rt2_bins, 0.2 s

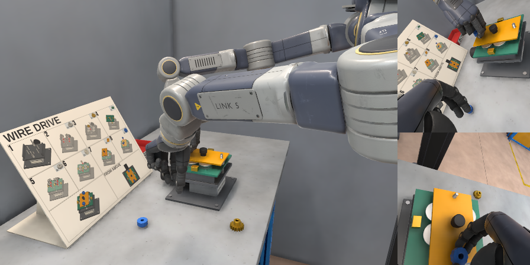R 544 -2 140, 19 -11 -97, -83 51 -22, 20, tips 15 28 124, 24 63 126, 6 62 125, -10 43 56, -22 42 50. L 452 269 171, 0 0 -100, -71 70 0, 31, tips 15 -24 125, 24 -70 125, 6 -70 125, -10 -40 66, -22 -39 59. Base. Camera 194 794 486, 34 -88 -33, -93 -36 0

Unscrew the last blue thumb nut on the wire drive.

0 128 128 128 129 128 145 241 128 128 128 128 128 128 128 128 128 128 128 128 128 128 128 128 128 128 128 128 128 171 128 128 128 128 128 128 128 128 128 128 128 128 128 128 128 128 128 128
